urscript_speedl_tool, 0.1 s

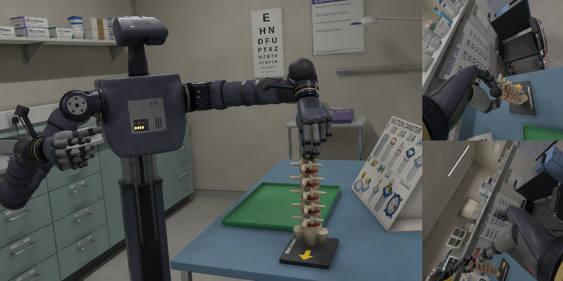R -276 139 959, 98 -17 1, 3 9 -100, 96, tips 15 -12 123, 21 106 124, 4 106 125, -13 107 122, -28 104 102. L 228 230 1062, 1 100 0, -2 0 100, 35, tips 15 -22 124, 23 -71 126, 7 -71 125, -10 -40 66, -21 -39 60. Camera 492, -1 17 99, 100 7 0

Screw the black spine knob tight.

speedl(in_tool([0.000, 0.000, 0.000, 0.00, 0.00, 0.00]), a=5) # right
rq_move(0) # right
set_thumb([0.000, 0.000, 0.000]) # right
set_index([0.000, 0.000, 0.000]) # right
set_middle([0.000, 0.000, 0.000]) # right
set_ring([0.000, 0.000, 0.000]) # right
set_little([0.000, 0.000, 0.000]) # right
speedl(in_tool([0.000, 0.000, 0.000, -0.01, 0.01, -1.48]), a=5) # left
rq_move(162) # left
set_thumb([0.000, 0.000, 0.000]) # left
set_index([0.000, 0.000, 0.000]) # left
set_middle([0.000, 0.000, 0.000]) # left
set_ring([0.000, 0.000, 0.000]) # left
set_little([0.000, 0.000, 0.000]) # left
